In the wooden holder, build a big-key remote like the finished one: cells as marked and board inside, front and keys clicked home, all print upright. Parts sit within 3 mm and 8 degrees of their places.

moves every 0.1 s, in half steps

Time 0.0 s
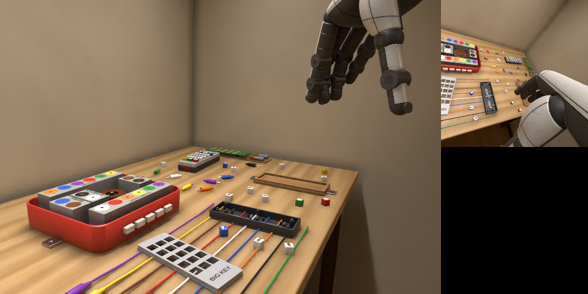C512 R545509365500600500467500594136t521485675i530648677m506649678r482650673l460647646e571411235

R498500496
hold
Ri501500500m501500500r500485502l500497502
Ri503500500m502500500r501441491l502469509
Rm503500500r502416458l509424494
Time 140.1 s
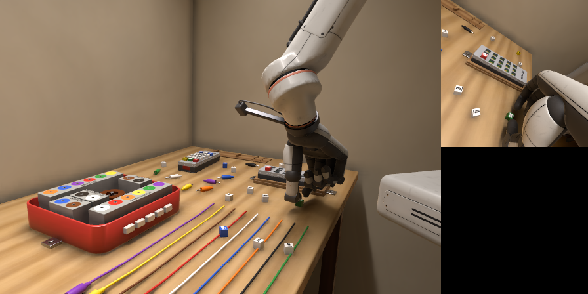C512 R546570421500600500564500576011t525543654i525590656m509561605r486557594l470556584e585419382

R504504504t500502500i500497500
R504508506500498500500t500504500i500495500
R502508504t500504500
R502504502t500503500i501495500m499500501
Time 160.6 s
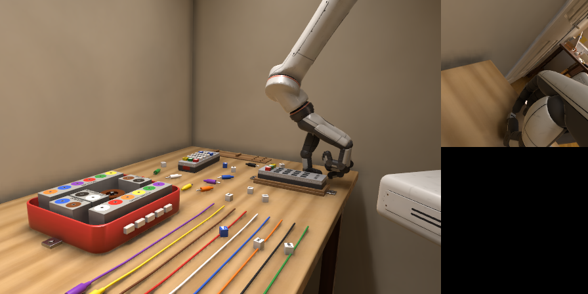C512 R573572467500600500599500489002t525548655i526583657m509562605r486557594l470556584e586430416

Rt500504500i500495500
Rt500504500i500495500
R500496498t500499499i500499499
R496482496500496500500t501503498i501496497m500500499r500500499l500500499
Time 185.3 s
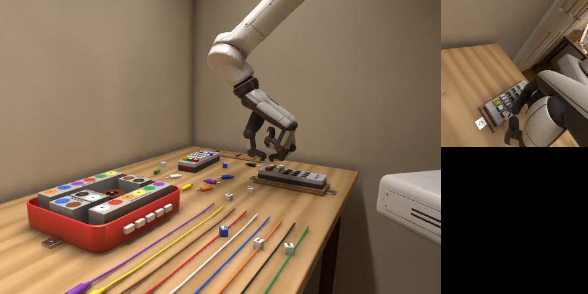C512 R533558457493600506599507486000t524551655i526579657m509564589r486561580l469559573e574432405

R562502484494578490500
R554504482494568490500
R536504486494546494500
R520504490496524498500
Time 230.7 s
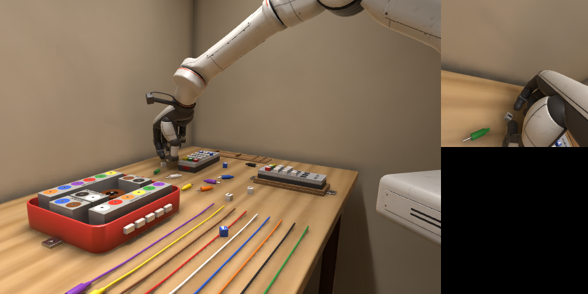C512 R458570495500600500448500586012t524543655i525590657m509562605r486557594l469555585e557459418

R498504496t500503500i500497500
R494508496t500505500i500495500
R496506496i500495500
R500500498t500503500i500495500
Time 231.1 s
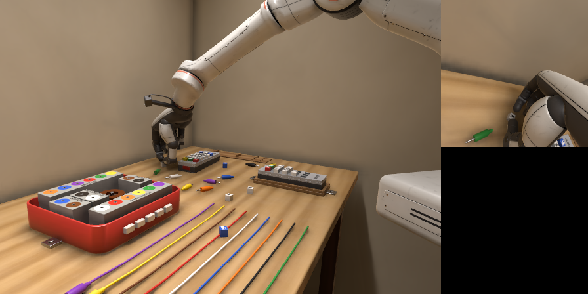C512 R457572494500600500448500586006t524547655i525586657m509562605r486557594l469555585e556460418

Rt501502500i501495500
Rt501503500i501495500
Rt500503500i501495500
Rt500504500i501495500
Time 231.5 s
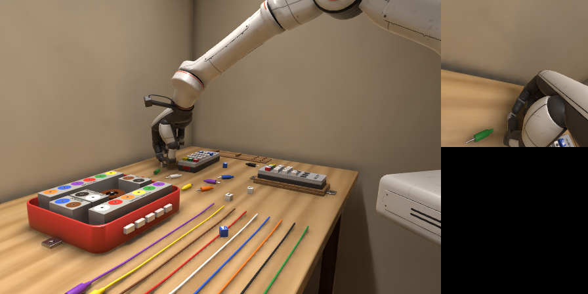C512 R457572494500600500448500586000t525550655i526580657m509562605r486557594l469555585e556460418

Rt499504500i500495500
R502494500t500501499i500498499
R504484500500498500500t501506497i501494496m500500497r500500497l501501497
R508468498500496500500t502510494i502490493m500499495r500500496l501501496
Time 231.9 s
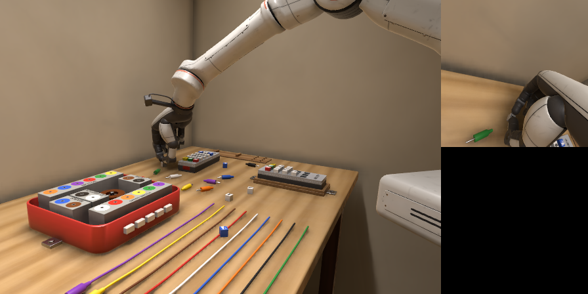C512 R457571494500600500448500585000t524550655i526579657m509562604r486557593l470556584e557460418

R526450488496488496500t502511494i502489493r500500496
R546444478490478494500t502513494i502488494m500500495r500500496l501501496
R556456476490468494500m500500495r500500496
R562474474492462494500r500500496l501501497
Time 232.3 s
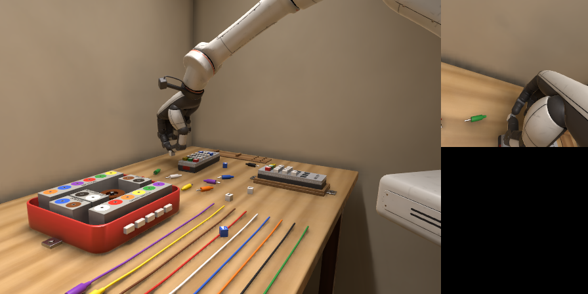C512 R464561491503600496438505579000t524549655i526578657m509561598r486557588l470557580e564449417

R564484472492460494500m500500496r500501496l500501497
R564486474492460494500m500500496r499501496l500501497
R564492474494460494500
R564498472494460496500m500501496r499501496l500501497
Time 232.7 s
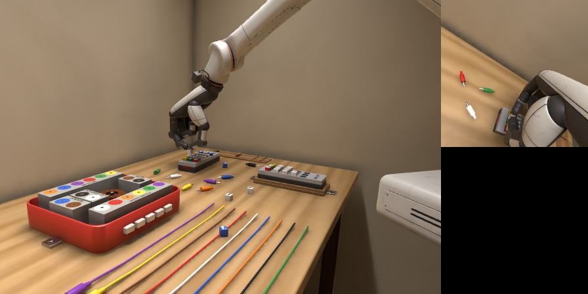C512 R479558485510599495416511553000t524549656i526578657m510561593r486558583l470558575e573440417

R566500472494458498500
R566498472496458498500
R570498470496456500500m500502499r500502499l500501499
R572498468496456500500
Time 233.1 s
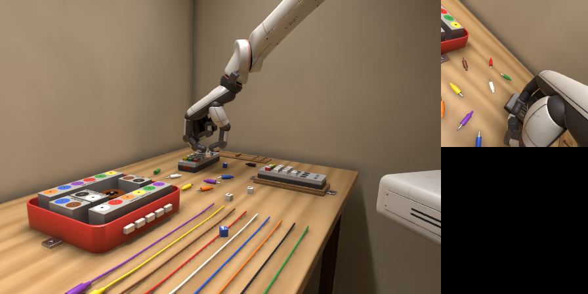C512 R493558479512599497404513524000t524549656i526578657m510563590r486559580l469559573e580434417

R576500468498454500500
R584500464498448500500r500502499
R592500460496444502500
R602500456494438502500
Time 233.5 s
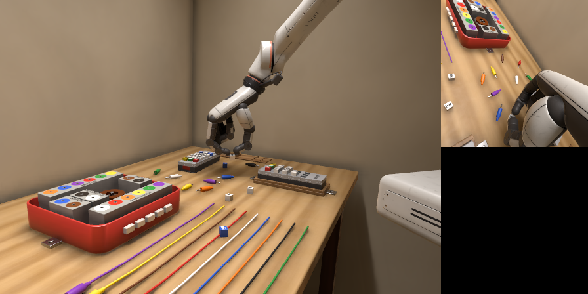C512 R510558472511599502402511487000t524549656i526578657m510564589r486561579l469560573e589429416

R614500452494430502500
R620500450492428504500
R624500450490426502500
R612500456490432500500
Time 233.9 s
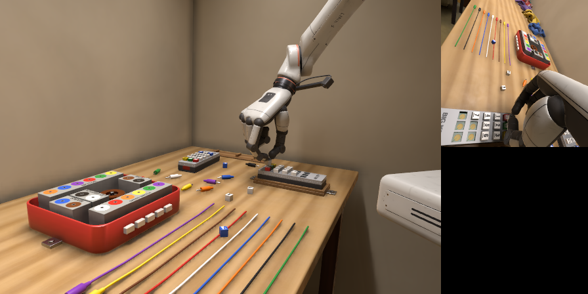C512 R535558461505600504422506438000t524549656i526578657m510564589r486561579l469560573e597425417

R594502464492442500500
R564502476492460498500
R534500488494480496500
R512500496496492494500
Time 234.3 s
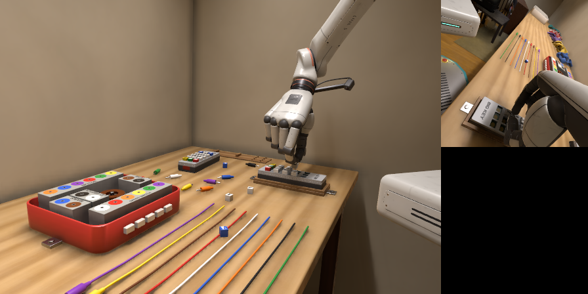C512 R549558456502600502445503417000t524549656i526578657m510564589r486561579l469560573e600425417

hold
hold
R502502498
R502504498
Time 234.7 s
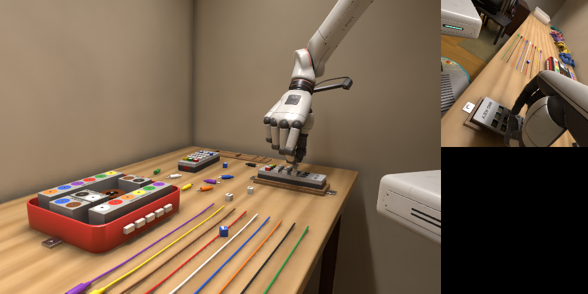C512 R549559456504600501446503416000t524549656i526578657m510564589r486561579l469560573e599426418

R502504498
R502502498
hold
hold
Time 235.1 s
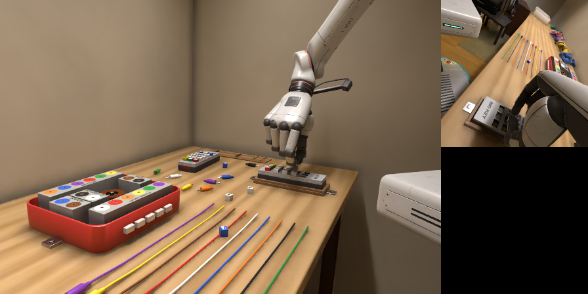C512 R549560456504600501446503416000t524549656i526578657m510564589r486561579l469560573e598426419

hold
R500500500494500492500
R498504500488500482500
R496506502488498478500
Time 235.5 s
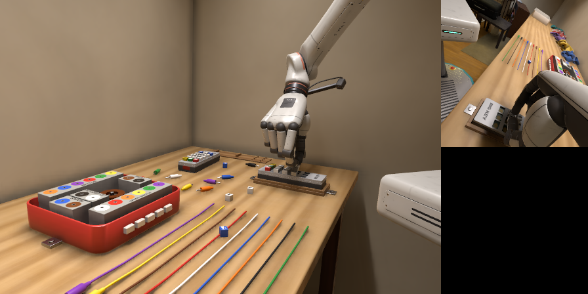C512 R549560456513599495446503416000t524549656i526578657m510564589r486561579l469560573e596429421

R496506502488498480500
R496508500488500482500
R498510500492500486500
R502508500496500492500
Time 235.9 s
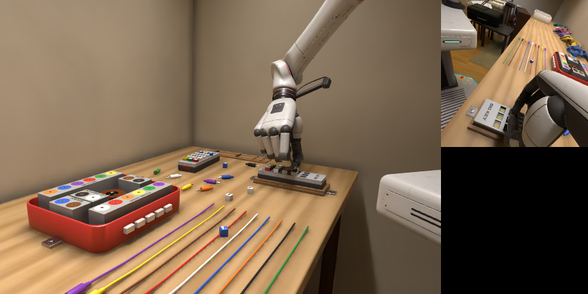C512 R549562456525596488447503415000t525549655i526578657m510564589r486561579l469560573e590435427

R502504498
R502506498
hold
R504506498
